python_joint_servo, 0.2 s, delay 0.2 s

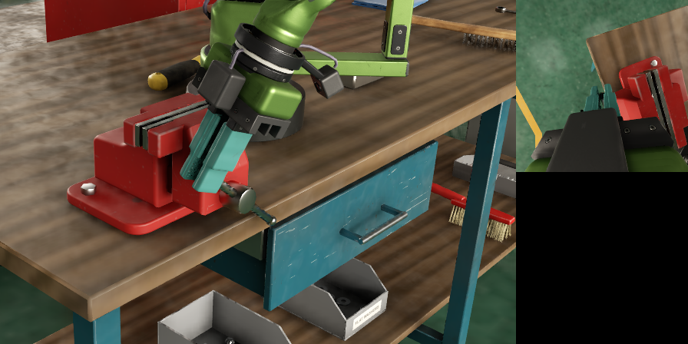R joints 11 21 17 116 -57 59 71, 379 -70 874, 5 -42 -91, -81 -55 21, 12. Camera 1153 -93 1246, -90 9 -43, 8 100 5
arm.servo_j([0.192, 0.372, 0.290, 2.020, -1.000, 1.038, 1.232])
arm.gripper.move(0.012)

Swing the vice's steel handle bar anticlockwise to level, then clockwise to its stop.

arm.servo_j([0.244, 0.091, 0.368, 2.268, -0.787, 0.795, 1.251])
arm.gripper.move(0.001)
